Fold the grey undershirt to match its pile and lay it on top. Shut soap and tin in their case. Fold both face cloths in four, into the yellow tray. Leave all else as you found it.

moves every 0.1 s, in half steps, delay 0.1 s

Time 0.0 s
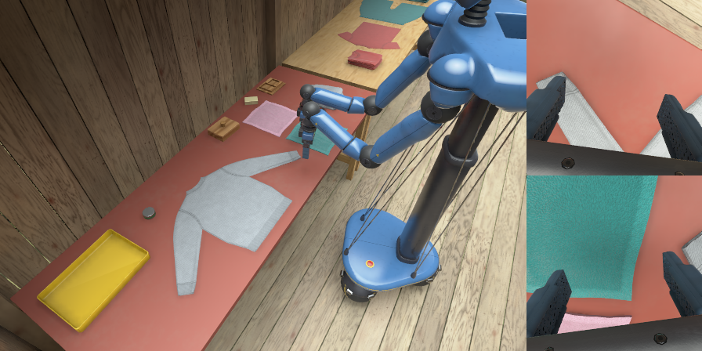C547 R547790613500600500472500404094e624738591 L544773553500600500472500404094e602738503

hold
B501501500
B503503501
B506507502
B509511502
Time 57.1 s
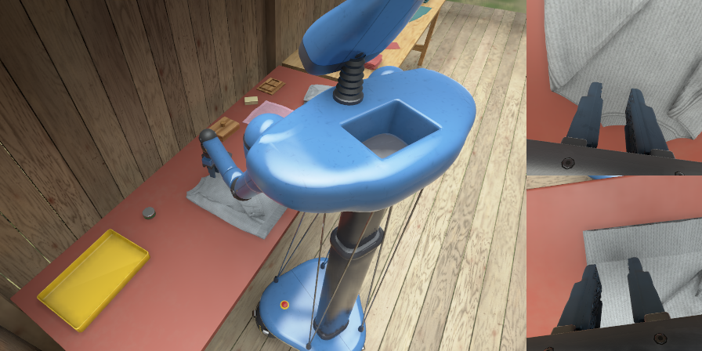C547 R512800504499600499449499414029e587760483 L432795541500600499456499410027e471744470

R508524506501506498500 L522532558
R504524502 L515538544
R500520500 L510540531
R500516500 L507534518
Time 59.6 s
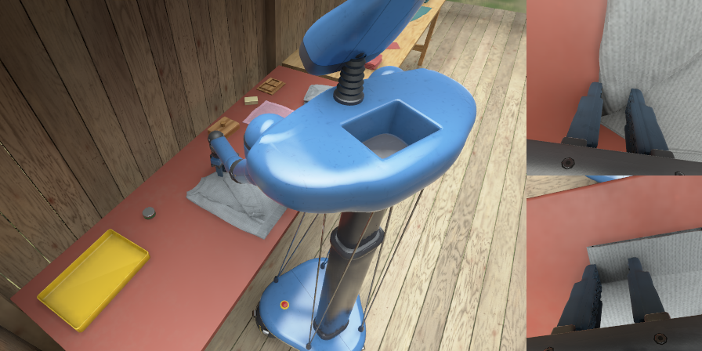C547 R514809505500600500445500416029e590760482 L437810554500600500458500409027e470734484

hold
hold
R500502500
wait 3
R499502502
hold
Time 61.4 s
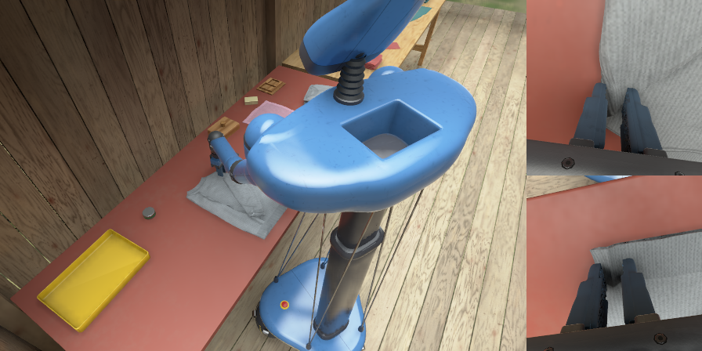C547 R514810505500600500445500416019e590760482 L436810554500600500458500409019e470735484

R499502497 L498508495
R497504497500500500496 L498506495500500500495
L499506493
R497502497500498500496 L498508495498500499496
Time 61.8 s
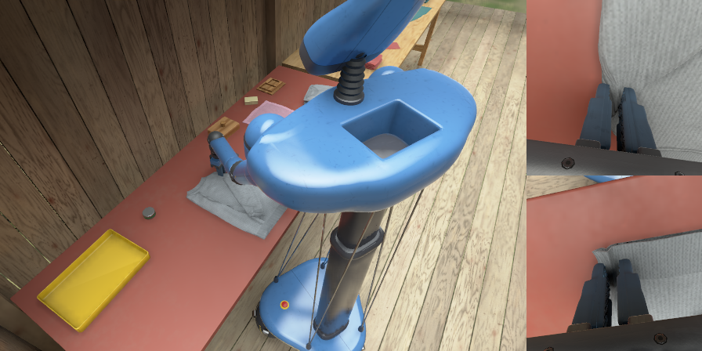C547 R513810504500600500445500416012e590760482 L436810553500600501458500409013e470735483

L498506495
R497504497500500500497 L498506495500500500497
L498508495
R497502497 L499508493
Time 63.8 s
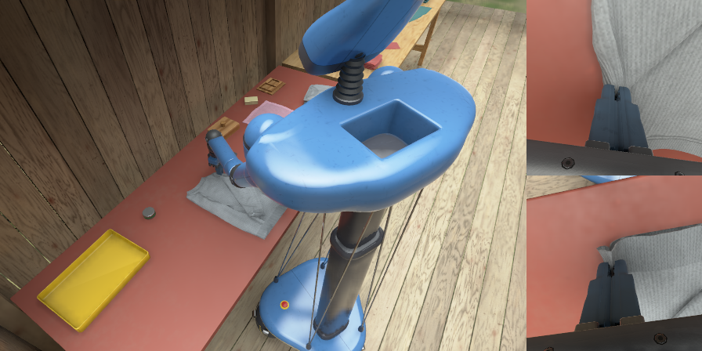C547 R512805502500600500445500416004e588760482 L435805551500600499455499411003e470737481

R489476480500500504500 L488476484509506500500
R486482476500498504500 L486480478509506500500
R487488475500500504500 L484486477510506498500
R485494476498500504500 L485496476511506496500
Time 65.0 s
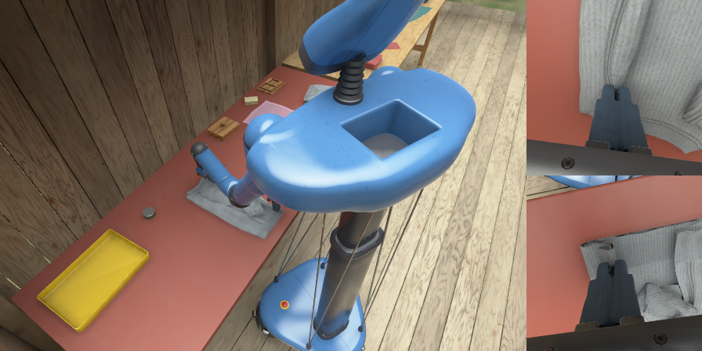C547 R503803488493600493446490417004e585760482 L425803537507598517446519418003e469747464

R497512492496500500500 L495514491503500499500
R500508496
hold
hold
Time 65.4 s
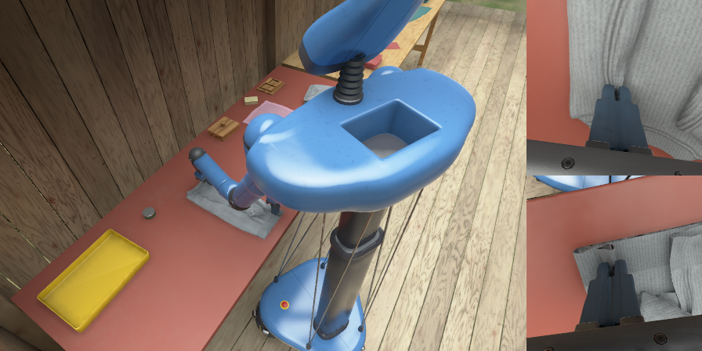C547 R502806486493599490446488417004e585760482 L424806535509598520447521418003e469748462

hold
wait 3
R500502500 L500502500501500498500
R501504503500498500500 L498504499503500499500
R501504503 L498504499503500499500
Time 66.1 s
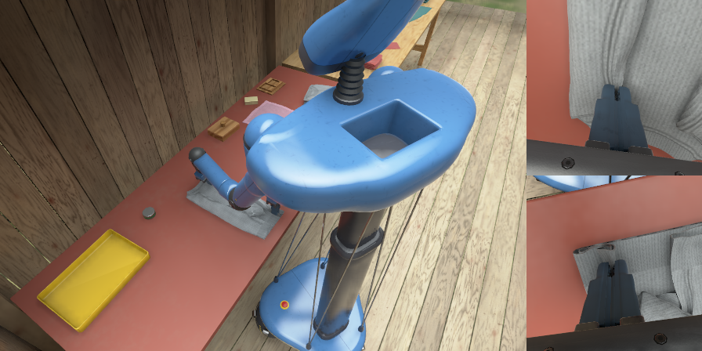C547 R502806486493599490446488417004e585760482 L424806535509598520447522418003e469748462

R502506501497500501500 L500504500503500499500
R502506501 L500504500503500499500
R502504501 L501504498503500499500
R502502501
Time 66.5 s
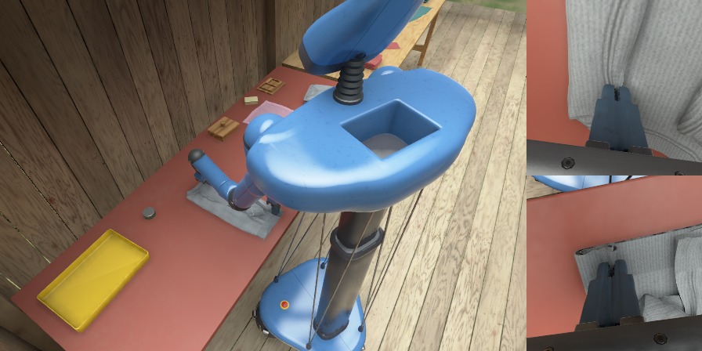C547 R503808487493599489446487417004e585760482 L424807535510597522447524419003e469748461

L500500500
hold
hold
hold
R500500500
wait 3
R497500497497500501510 L498500499500500500509
R495498496497500503520 L497498497500500500522
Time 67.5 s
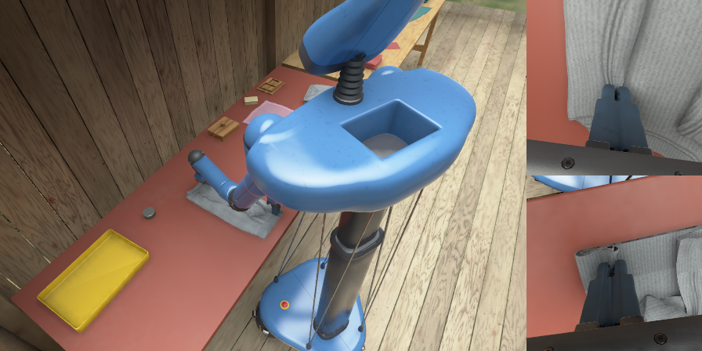C547 R503808487493599489446487417004e585760482 L424807535510597522447524419003e469748461

R496496494 L496494494
R497488492499498502524 L497486492497500501526
R498462495502494505500 L498460490491504505500
R502440496503492508500 L501438487487510510500
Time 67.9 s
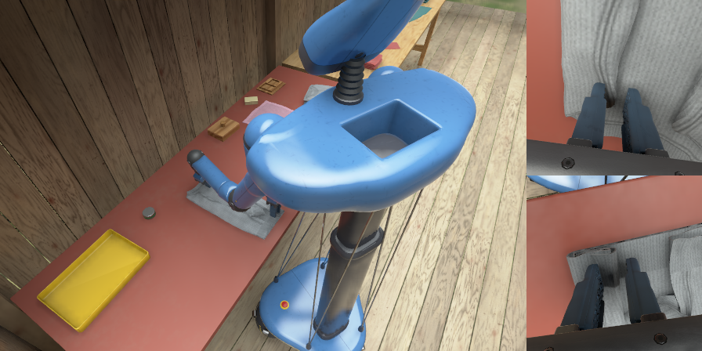C547 R502807486491599487447484417028e585760482 L423806534510597522447524419028e469749460

R509450500504488506500 L507448484488516512500
R515474505505482502504 L516470479491520511503
R524486511506478501500 L522482475493522512500
R528488515506478501500 L524484471493526512500
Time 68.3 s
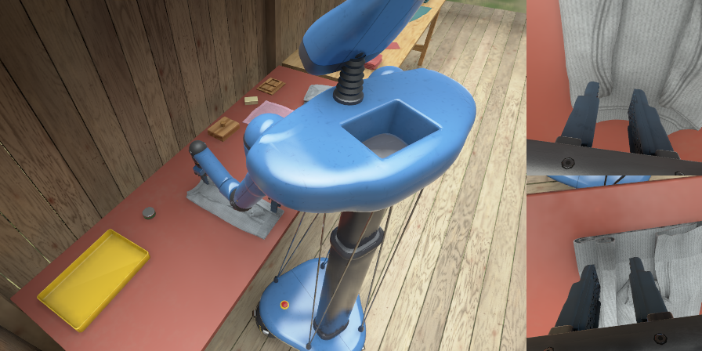C547 R503797486488599489456485411032e587760482 L425796531504599513437513424032e471749460

R533490519506476501500 L530486467493530510500
R537492521509474500500 L536486468493532510500
R541494520509474500500 L539490467495534511500
R541496520507474499503 L540492465496534509503
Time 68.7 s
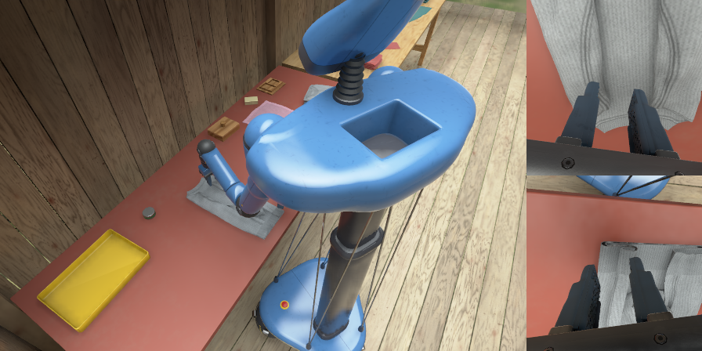C547 R510795490490599493473490404032e592760481 L431792524497600508421503439032e477753455

R539496521507474499500 L542494464494536508500
R538496519507474499504 L544494465495536507504
R534498517507476499500 L543496467496534505500
R529500513505478498505 L543498467496534505500
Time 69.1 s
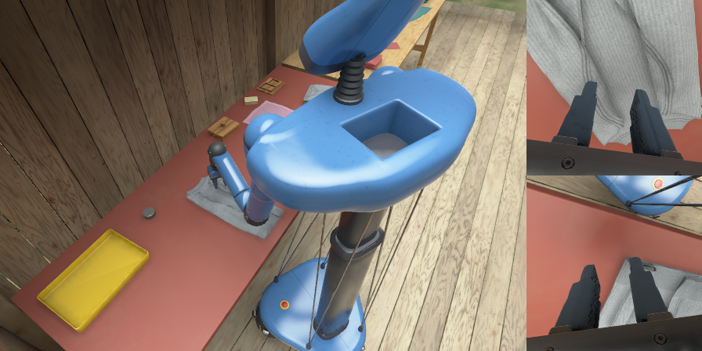C547 R519794494491600496493495400032e599759480 L441791516493600506407495463036e485757447

R524500511505480498500 L544500469497532503500
R520500509505480498500 L543500471497530501500
R519500506503480497500 L544500474497532501503
R520500504502482496500 L545500472496532500500
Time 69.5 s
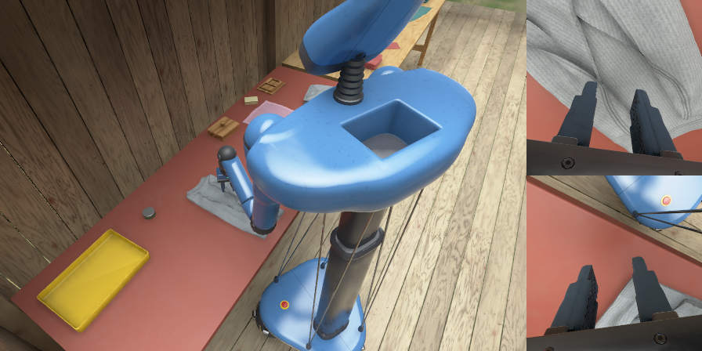C547 R525794497493600499510499400037e603759478 L450790509491599506401492487036e491759439

R519500506502482496503 L548500471496532500500
R519502506502482496500 L550500472497532501500
R518502504502482496500 L550502472497530501500
R516502503502482496500 L550502472496530498500
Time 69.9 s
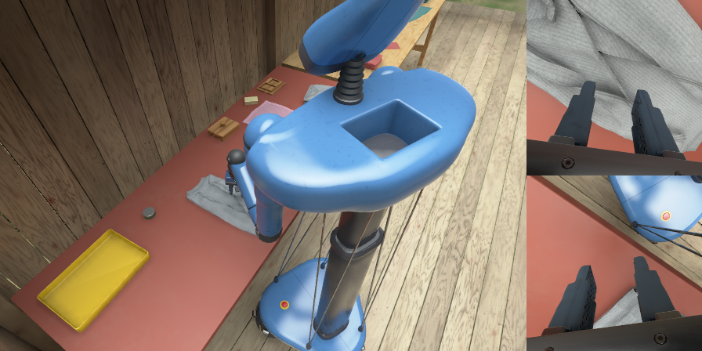C547 R529794498496600499524500403040e605758477 L461791503492600505401491512039e496760431

R515502505502482496500 L550502472496532498503
R515502505502484496500 L552502471496532500500
R512502503501486498500 L552502471496532500500
R510502502501488498500 L552502471498532499500
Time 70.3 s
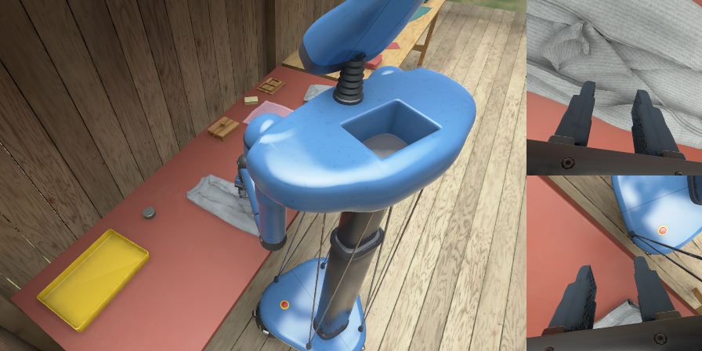C547 R533795499498600500537500407040e607758476 L472791497493600504407492536042e499760422

R510502502501488498500 L553502473498532499500
R508502501499490497500 L553502473496532498500
R504502500498492499500 L553504473496532498500
R503504499500492500500 L555506474497530497500
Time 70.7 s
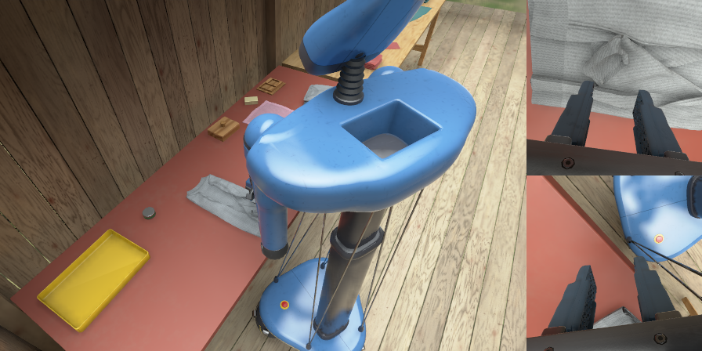C547 R535795500500600500545500411040e608758476 L484791490494600504419493558042e499759414

R504504500502494501500 L556510477495530496500
R504504500500494500500 L560514478495532496500
R502504501 L558514482496530494500
R500504500500496500500 L553514484496526494500
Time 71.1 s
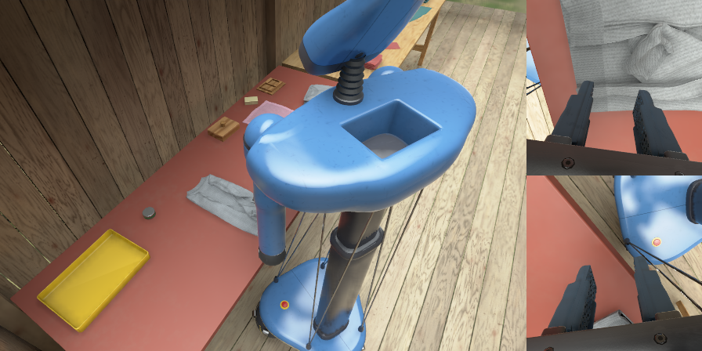C547 R536796499500600500549500413040e609758475 L497794485496600502435496576042e497758407

R500504500 L542512490496520494500
L529510493497516497500
L517504497
R500500500
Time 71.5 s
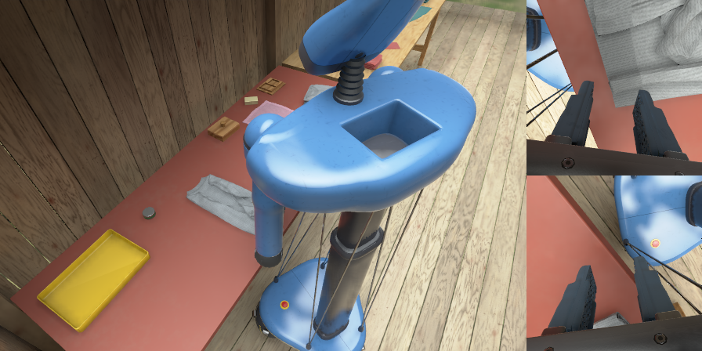C547 R536797499500600500551500414040e609757475 L506796483500600500448500585042e494757406

hold
hold
L500500500
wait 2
R498500499
hold
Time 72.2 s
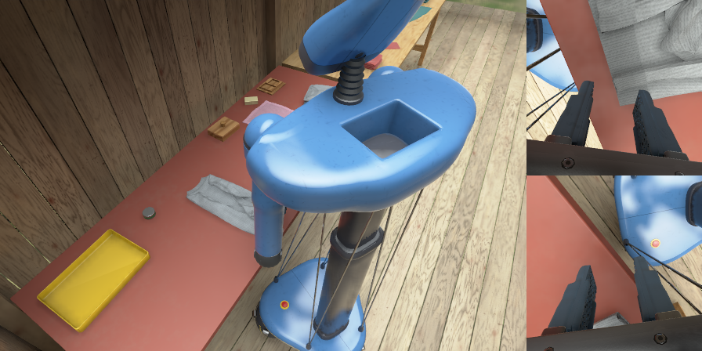C547 R536797500500600500551500414040e609757475 L507797482500600500449500586042e494757406

R500500500
hold
B500500501
B501500508
B502500522
B504500537
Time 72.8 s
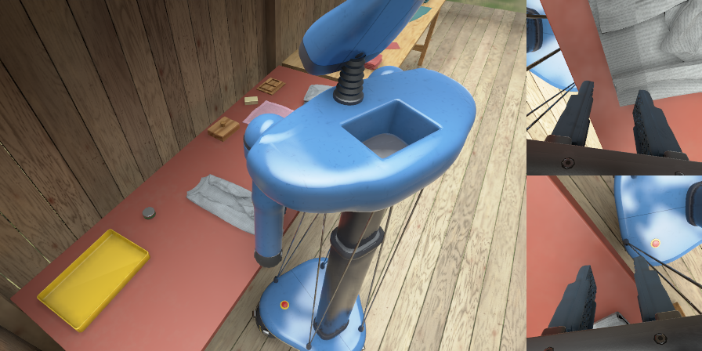C547 R535797499500600500552500414040e609757476 L506796482500600500448500585042e494757406

B505501550
B506501560
B506501566
B507501569
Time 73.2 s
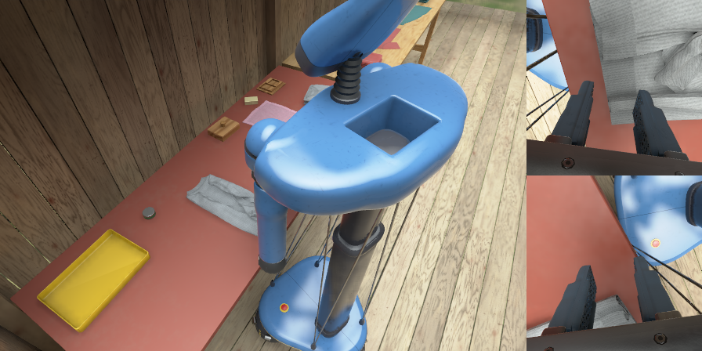C547 R525797498500600499563500423040e602757485 L499797476500600500436500577042e498757399

B507501568
B506501564
B505501556
B504500545
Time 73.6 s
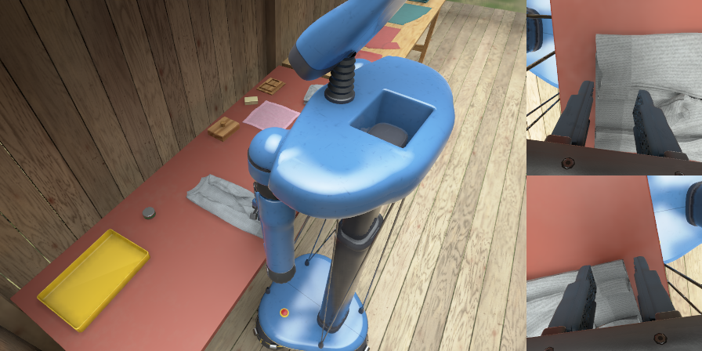C547 R511797493500600500578500438040e589757496 L490797466500600500422500562042e505757390

B503500531
B501500515
hold
hold
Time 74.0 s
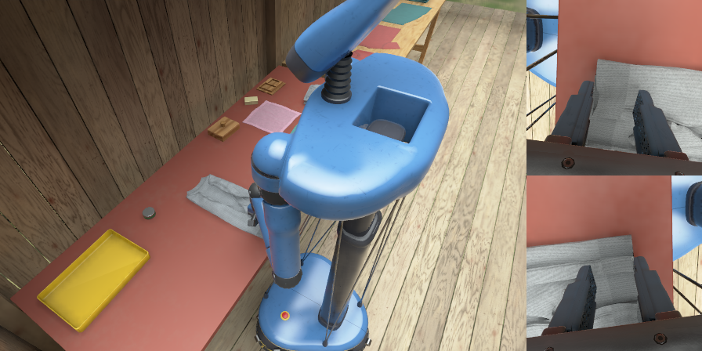C547 R505797489500600500584500446040e582757500 L487797461500600500416500554042e509757387

hold
hold
R500502500 L500502500
R500510500501500502500 L500510500501500502500
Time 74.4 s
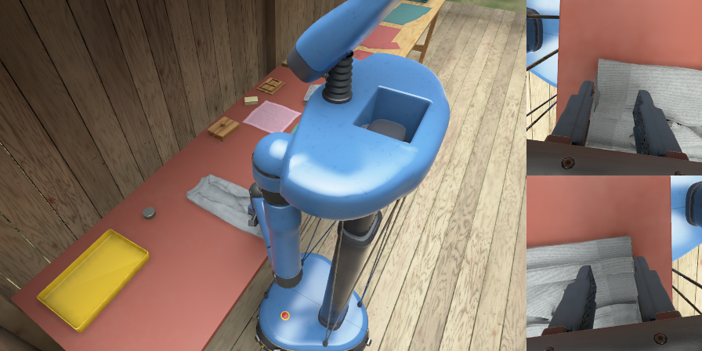C547 R505797489500600500584500446040e582757500 L487797461500600500416500554042e509757387

R503518500503500503500 L500518497503500503500
R504520499503500503500 L502522496503500503500
R504520499503500503500 L503524497503500503500
R503522500504500505500 L502524499504500505500
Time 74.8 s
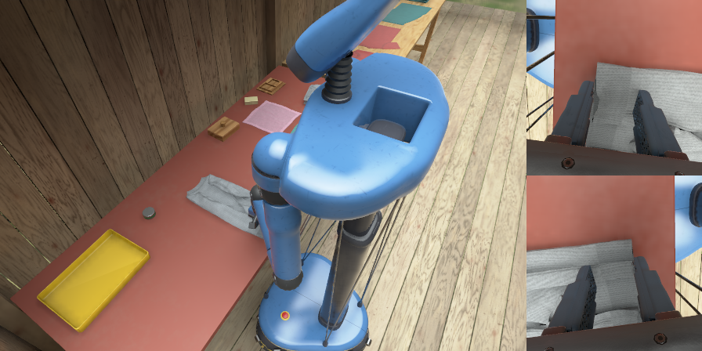C547 R505800489498600501584502446040e584757501 L487800461499600501416498554042e510757385

R503522500 L500524497502500506500
R503522500503500503500 L502524496501500504500
R503520500503500503500 L502520499503502503500
L500512500
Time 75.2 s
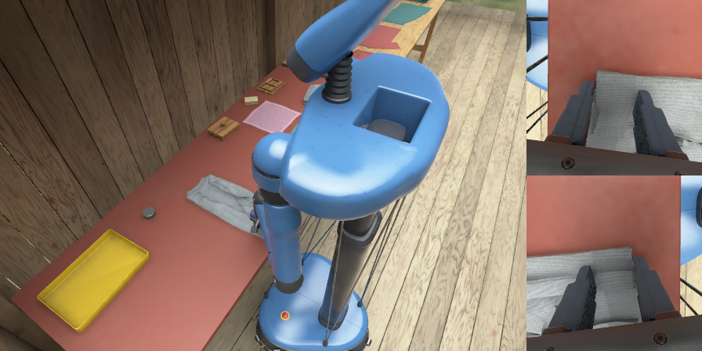C547 R506805489496600503584505446040e586756502 L487805460495600503416494554042e509756381

R500502500500500503500
hold
hold
hold
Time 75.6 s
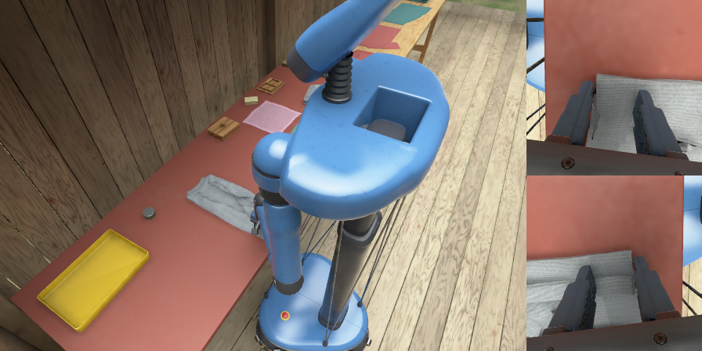C547 R506807489494600504584507446040e588756503 L487807460494600504416493555042e509756381

R500500500 L502500499
R500506500 L500506500
R500510500 L500512500
L498514501
R500504500 L500512500
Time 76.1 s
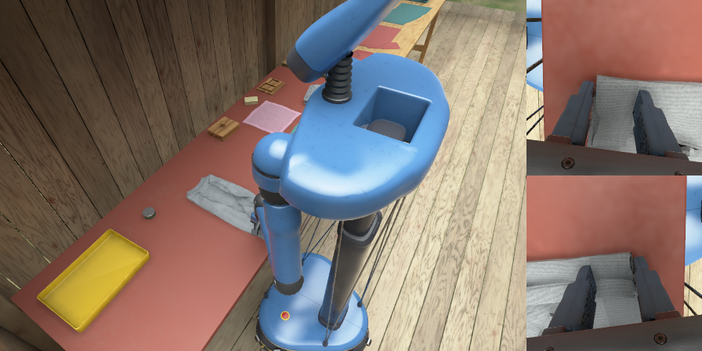C547 R506808489494600504584507446040e588756503 L487809460494600504416493555042e510756380

L500508500
L500502500
R500500500
R500502500 L499502498
L500504500
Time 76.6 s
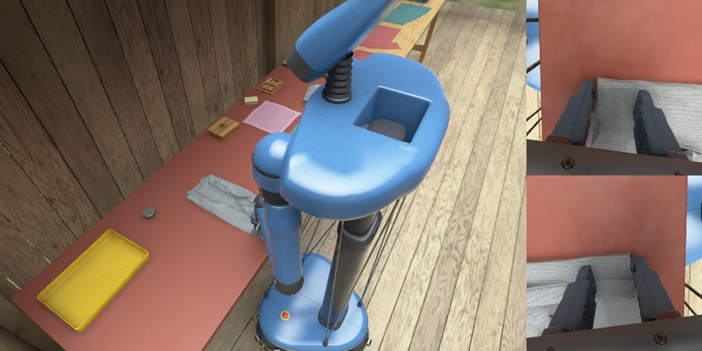C547 R506809489494600504584507446040e588756503 L487810460494600504416493555042e510756380

R500502500
hold
R498502501
hold
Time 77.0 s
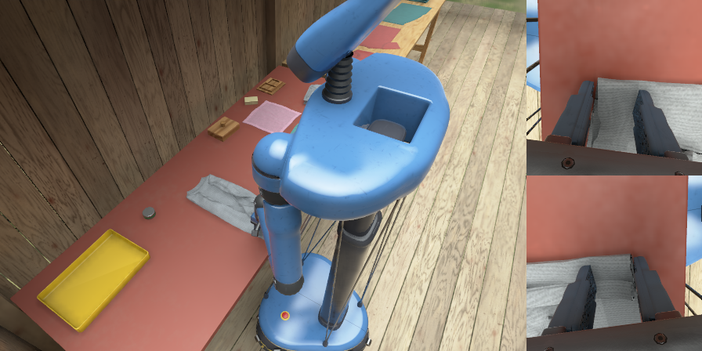C547 R506809489494600504584507446040e588756503 L487810460494600504416493555042e510756380

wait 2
R500500500
hold
R500502500
hold
R500502500
L499504498
hold
R498502501
hold
